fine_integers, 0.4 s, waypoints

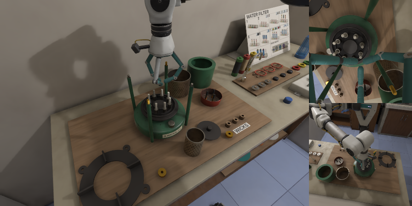R 586 36 958, 0 0 -100, 70 -71 0, 14, tips 0 -13 167, 11 6 166, -11 7 166. Camera 182 271 1322, 65 -32 -69, -48 -88 -5
58625,3622,95784,29033,11935,25,1374,0,-1322,16667,1143,638,16623,-1147,713,16632

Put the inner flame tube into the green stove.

58562,3668,97682,29074,11823,-19,1580,0,-1362,16686,1262,692,16700,-1169,716,16661
